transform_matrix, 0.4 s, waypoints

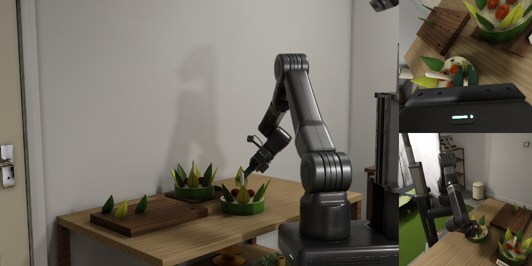R 220 -531 101, 73 17 -66, -12 -92 -37, 9. Base. Camera 536 1431 533, -8 -99 -13, -100 8 -1
matrix: 0.671 -0.118 0.732 0.220 -0.348 -0.922 0.170 -0.531 0.655 -0.369 -0.660 0.101; gripper: 0.009
base: 0.000 0.000 0.000

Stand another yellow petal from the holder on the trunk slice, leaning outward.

matrix: 0.667 -0.122 0.735 0.220 -0.349 -0.923 0.164 -0.531 0.658 -0.366 -0.659 0.094; gripper: 0.007
